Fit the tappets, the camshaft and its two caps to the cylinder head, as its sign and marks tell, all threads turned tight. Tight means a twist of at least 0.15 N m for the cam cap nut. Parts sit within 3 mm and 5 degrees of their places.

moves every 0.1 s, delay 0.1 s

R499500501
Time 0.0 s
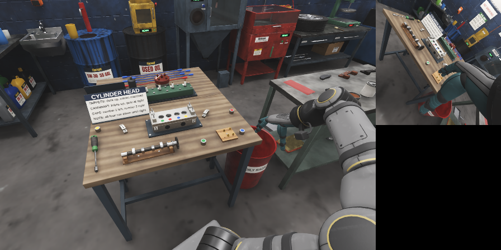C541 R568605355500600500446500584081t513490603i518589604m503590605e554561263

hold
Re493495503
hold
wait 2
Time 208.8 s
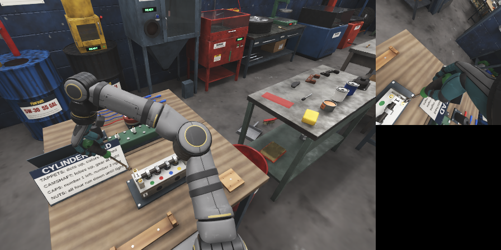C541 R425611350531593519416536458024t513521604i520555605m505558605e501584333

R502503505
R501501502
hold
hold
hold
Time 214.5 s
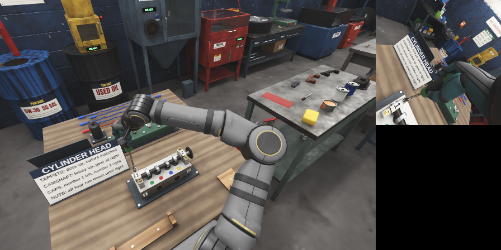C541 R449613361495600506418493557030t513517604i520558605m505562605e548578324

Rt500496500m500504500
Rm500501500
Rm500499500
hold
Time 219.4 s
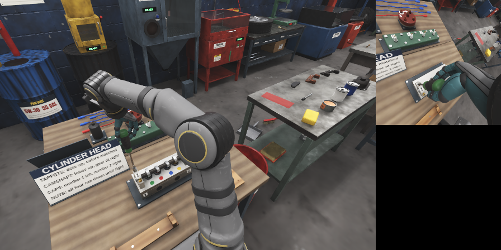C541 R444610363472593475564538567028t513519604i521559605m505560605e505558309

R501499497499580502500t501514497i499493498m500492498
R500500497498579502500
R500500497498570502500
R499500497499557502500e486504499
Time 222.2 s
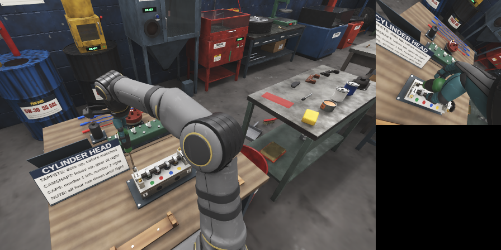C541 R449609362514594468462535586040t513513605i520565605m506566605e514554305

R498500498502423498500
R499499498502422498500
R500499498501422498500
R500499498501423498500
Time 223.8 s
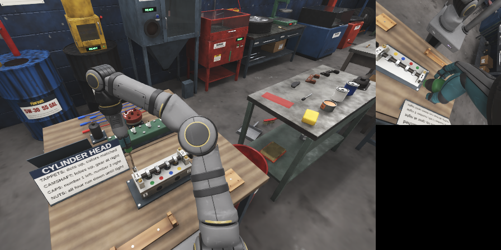C541 R444610363483591537537541417039t513514605i520565605m506566605e505575328

hold
R500499500500497500500
hold
hold
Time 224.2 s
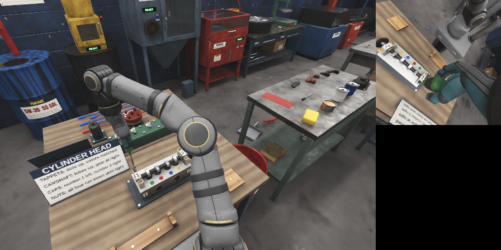C541 R444610363479591535547541421039t513514605i520565605m506566605e504576328

hold
hold
R501500500500502500500t500502500i500498500m500498500
R500500500500506500500t500505500i500495500m500495500
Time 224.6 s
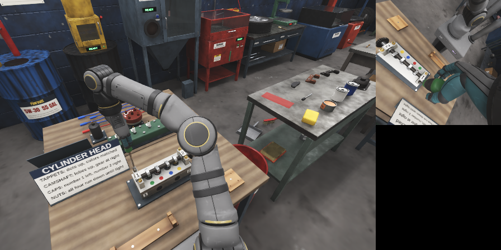C541 R444610363479591535547541422039t513514605i520565605m506566605e504576328

R500500500500516501500m500495500
R499500500499529501500t499505500i500495500m500495500
R498499500499546501500t500502500i499499500m500499500
R497499500499560502500t500508498i499497499m500496498e507496498
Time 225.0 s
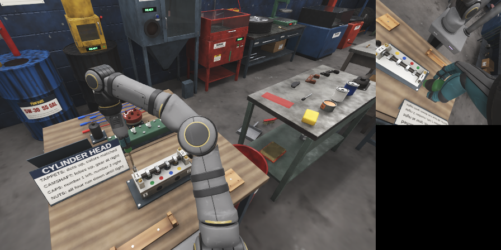C541 R444610363485591538531541414031t513517605i520560605m506562606e505575328

R497499501499570502500t501513497i499495499m499493498
R497500501499574503500t501514496i499494498m499492497
R497499502498577503500t501513497i499492499m499491498
R497499502498577503500
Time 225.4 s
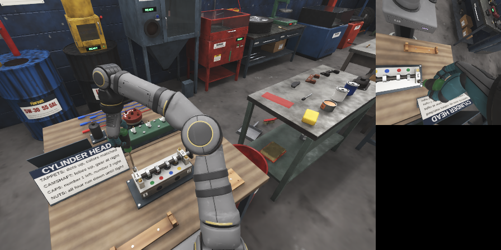C541 R443610363512591539466540415028t513520604i520560605m505562605e507573327

R498499503498578503500m500491498e516481484
R499499504498577503500t500512497
R499499504499577503500
R500499504499577502500
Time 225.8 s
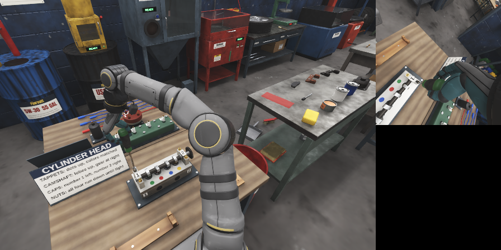C541 R443610363533593517413537467027t513520604i520559606m505561605e512568322

R500499504498578502500
R501499504498578503500
R502499504499578503500e494481471
R503499503499577503500e492484474
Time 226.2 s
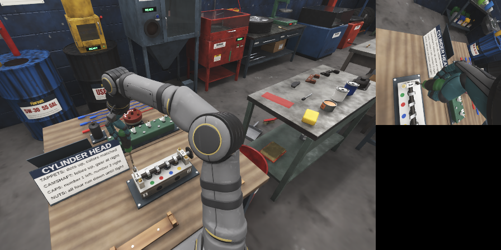C541 R443610363533593486416536541027t513520604i520559606m505561605e512560313

R503499503499577503500
R504498503499577503500
R504498502499578502500
R504498501499578502500
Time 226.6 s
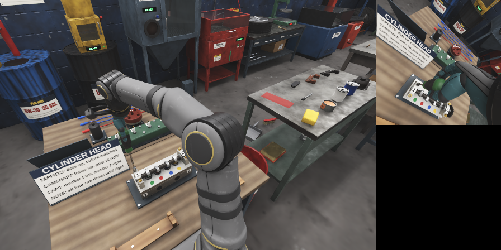C541 R444610363510594466471535589027t513520604i520559606m505561606e509556306

R504498500499578502500
R504498500500577502500
R504499499500577502500e486506507
R503499498499577502500
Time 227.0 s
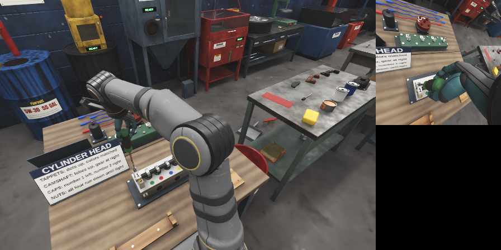C541 R444610363480593469545537582027t513520604i520559606m505561605e504556304

R503499498499578502500
R502499497498578502500
R501499496498578502500
R501499496499576502500
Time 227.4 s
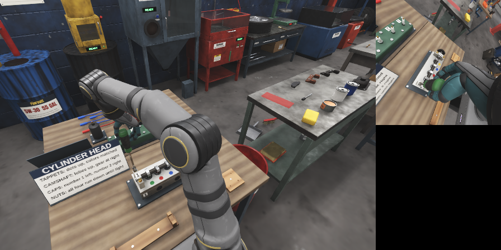C541 R444610363461592493589539523028t513520604i520559606m505561605e500558307

R500499497499567502500
R500499498499555502500
R500499499499537501500
hold
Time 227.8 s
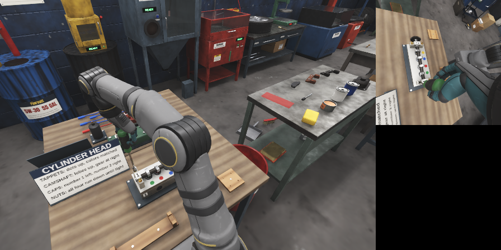C541 R444610363465592519582540460028t513520604i520559606m505561605e496561309

hold
hold
hold
hold
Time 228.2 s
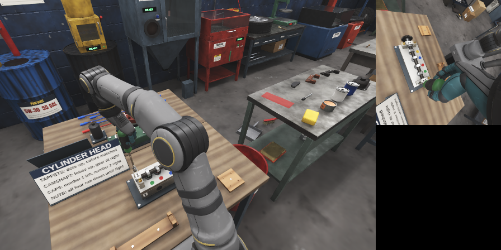C541 R444610363467592523577540450028t513520604i520559606m505561605e495562310

R500499501501498501500t500509498i500495499m500493498
R500499501501494501500t500503499i500498499m500498499
R501499501501484501500t500499500i500501500m500501500
R501499502501471500500t500499500i500501500m500501500
R502499503501454499500t500499500i500502500m500502500e509494496
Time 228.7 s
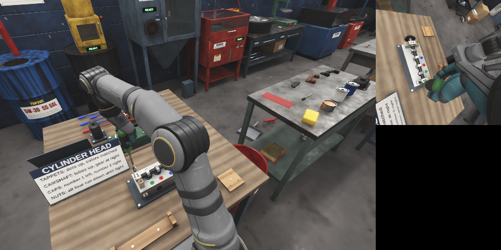C541 R444610363465591520581541458031t513518604i520560605m505563605e495562310

R501500504501440498500t500498500i500502500m500502500
R501500504501430498500t500496500i500504500m500504500
R500499504501425498500t500497500m500502500
R499499503502423498500i500503500
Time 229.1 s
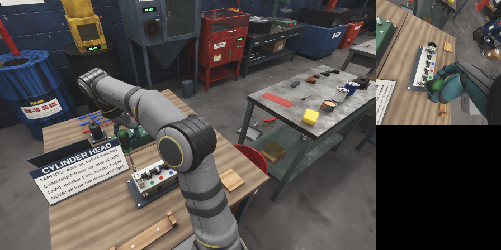C541 R444610363461592497591539513036t513516604i520563606m505566605e498560308

R499499503502423497500t500499500
R498500503502423497500t500499500e518492492
R498500503502423497500m500499500
R497500502502423498500
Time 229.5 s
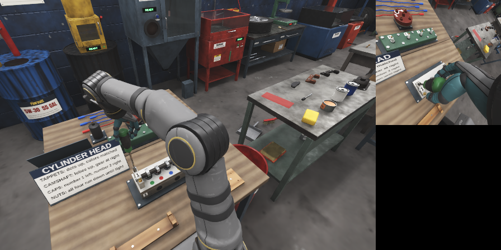C541 R443610363476593472554537576039t513514604i520565605m505566605e502556305

R497500501502422498500
R497499500502422498500
R497499500502422498500e515504511
R498500499502423498500
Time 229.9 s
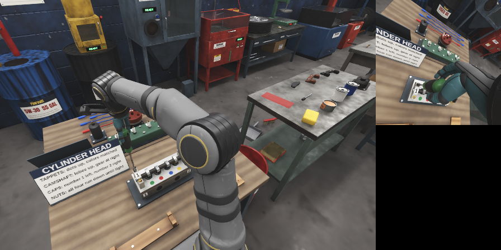C541 R449609362506594466480535592039t513514604i520566605m505565605e513554304

R498500499502423498500
R499500498501423498500
R499499498501423498500e510519530
R500500498501422498500
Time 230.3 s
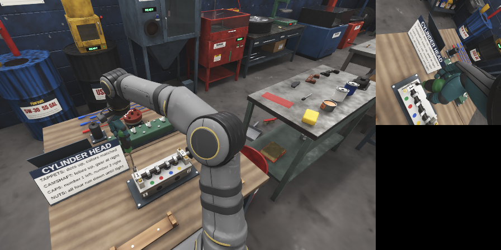C541 R443610363531594483421535550039t513514604i520566605m505565605e511558310

R500500498502422498500
R501500498502422498500
R501500497501423498500
R502500497501423498500e490524524
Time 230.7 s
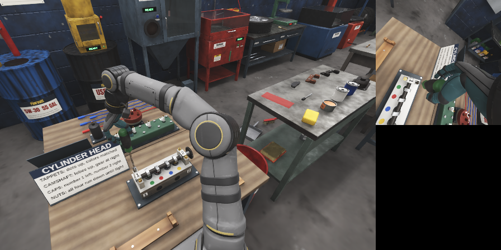C541 R443610363535593514410537477039t513514604i520566605m505565605e513564319

R503500497501423498500
R503500498501423498500
R504500499501423498500
R503500499501422498500
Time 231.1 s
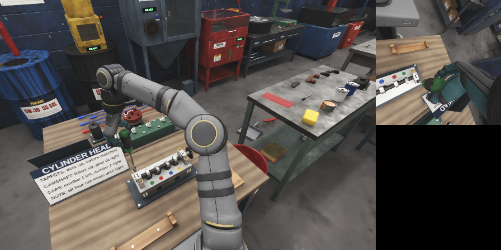C541 R444610363516592537456540419039t513514604i520566605m505565605e509571325

R504500500501424498500
R503500501501433498500e490509505
R503500501501445498500
R502500501500464498500
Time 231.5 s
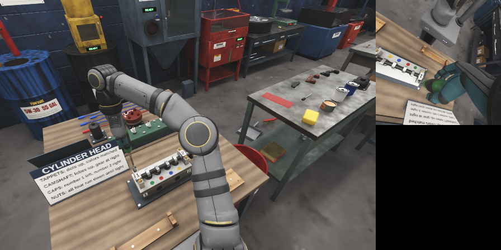C541 R444610363487591539526541413039t513514604i520566605m505565605e505575327

R501500500500480499500
hold
hold
hold
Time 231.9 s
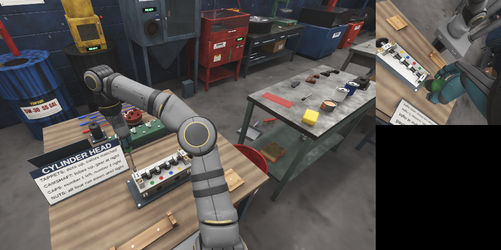C541 R444610363479591535546541421039t513514604i520566605m505565605e504576328

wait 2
R500499501500502500500t500502501i500497500m500497500
R500499501500505500500t500504501i500495500m500495500
R500499500500516501500t500505500i500495500m500495500
R499500500500529501500t500500499i500494500m500500499
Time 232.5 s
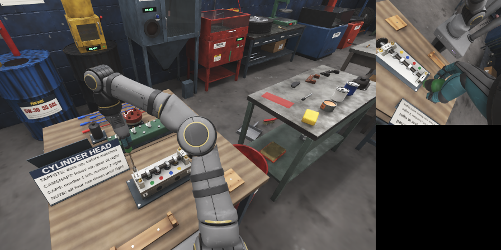C541 R444610363480591535544541420035t513515605i520563606m505563606e504576328

R499500500500546501500t500506499i500498500m500497499
R498500500499560502500t501512498i499496499m500494498
R497499500499570502500e511493496
R497499501498575503500i499495499
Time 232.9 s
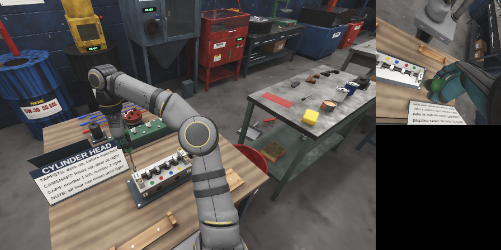C541 R444610363497591541502541409033t513517604i520562606m505563605e505574327

R497499502498577503500t501511498i499494499m500493498
R497499502498577503500t501512498i499493499m500492498
R497499503498577503500t501513497i499492498
R498499504499577502500e513478480
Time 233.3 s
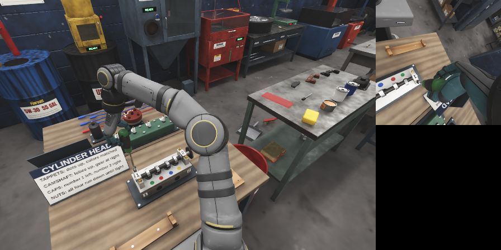C541 R444610363525592530434539435032t513518604i520562606m505563605e510571325

R499499504499578502500m500491497e510477477
R500499504499578503500
R501499504499578503500
R501499504499577503500t500511498i499494499m500492498
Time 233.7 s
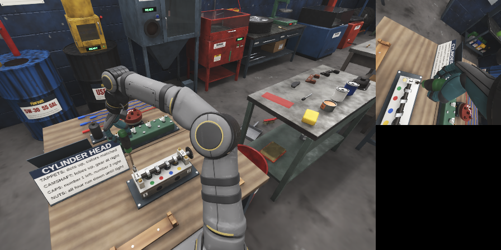C541 R443610363537593502407537504031t513519604i520561605m505563605e513564318

R502499504499577503500t500512498i499493499
R502499504499577503500
R503499503499577503500
R503499503499578503500t501512497e488492483
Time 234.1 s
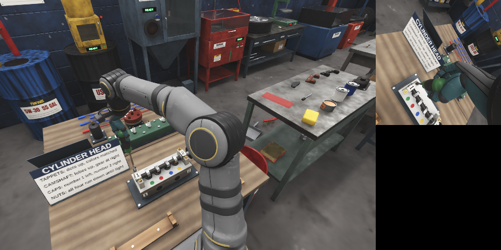C541 R444611363524594474439535571031t512519604i520561605m505563605e511557309

R504499502499578503500
R504499501499578503500
R504499500499578502500
R504499499499577502500
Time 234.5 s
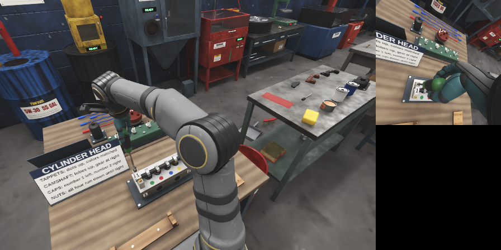C541 R444611363495593464509536593031t512519604i520561605m505563605e507555304

R504499499499577502500
R503499498499577502500t502508499i499495499m500493498e485508509
R503499498499578502500t502509499
R502500497499578502500t502511498i499494499m500492498
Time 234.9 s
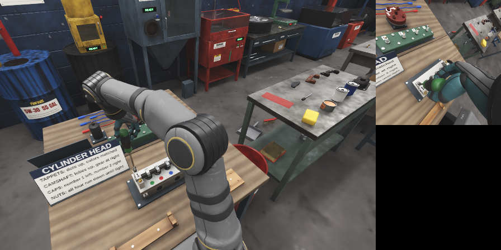C541 R444610363468592479573538557031t513518604i520561605m505563605e502557305

R501499497499578502500t501510498m500493498
R500499496499576502500t500512498m500492498
R500500497498567502500t500513497i499493498
R500500498499555502500
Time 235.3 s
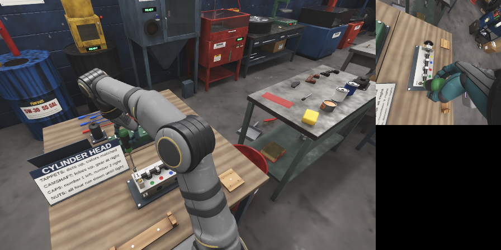C541 R444610363461592509591540486032t513518604i520561605m505563605e497560308

R500499499499536501500m500491498
R500499500500520501500
Rt500508498i499495499m500493498
R500499500500503501500
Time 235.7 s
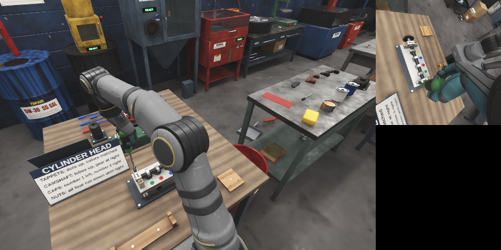C541 R444611363467592522578540452031t513518604i520561605m505563605e495562310

hold
Rm500494499
Rt500507499i500497499m500495499
R501499501501498501500t500502500i500499500m500498500
R501499501501494500500t500499500i500501500m500501500
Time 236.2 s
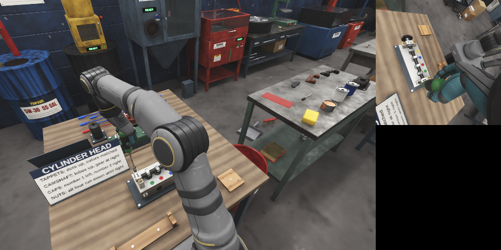C541 R444611363467592523577540450032t513517604i520562605m505563605e495562310

R501499501501484500500t500499500i500501500e505499500
R501500502501471499500t500498500i500502500m500502500
R501500503501454499500
R501500504501440499500
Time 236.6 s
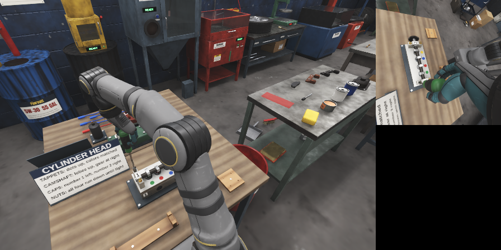C541 R444610363463591517585540466036t513515604i520563605m505565605e496561310

R501500504501430498500t500499500
R500499504501425498500t500499500i500501500
R500499503501424497500
R499499503502423497500t500499500m501500500e517490491
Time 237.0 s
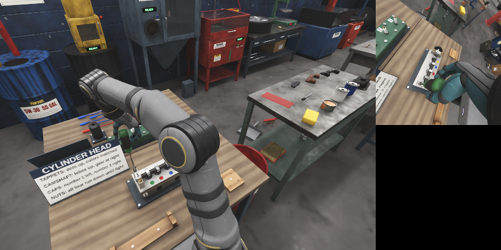C541 R444610363462592490587539531038t513514604i520564605m505565605e499559307

R498500502502423497500
R498500503502422498500
R497500502502422498500
R497500501502423498500
